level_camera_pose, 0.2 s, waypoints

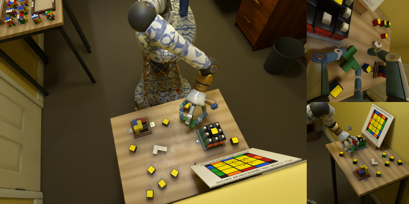R 100 813 330, -30 71 -64, -93 -36 5, 62, tips 0 -41 146, 30 17 145, -36 22 147. Camera 879, -6 88 47, 100 7 0
R525703332470571436407464505062t500500500i500500500m500500500

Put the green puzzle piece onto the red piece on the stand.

R530684335487571431408465481047t500504499m504495499
